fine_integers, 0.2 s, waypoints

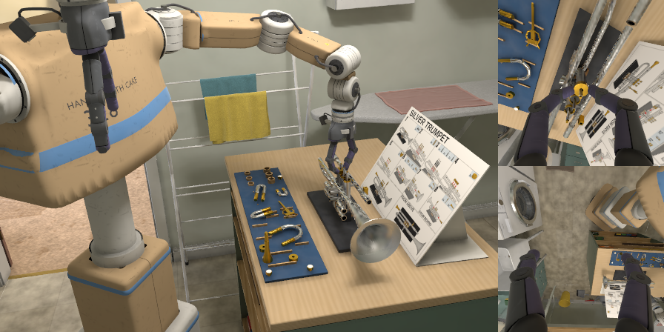R 297 -258 569, 0 0 -100, -57 82 0, 126, tips 0 -74 146, 0 74 147. L 418 493 157, 0 1 -100, 48 87 0, 19, tips 0 18 145, 0 -17 146. Base. Camera 728 -716 784, -40 80 -44, 91 42 -6
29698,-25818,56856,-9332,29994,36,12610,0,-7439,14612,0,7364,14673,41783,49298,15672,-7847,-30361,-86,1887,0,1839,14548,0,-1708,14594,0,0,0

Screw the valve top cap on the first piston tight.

29698,-25833,56859,-9329,29989,57,12610,0,-7436,14613,0,7360,14675,41759,49319,15683,-14570,-27768,-71,251,0,478,13972,0,298,13746,12,-7,-2
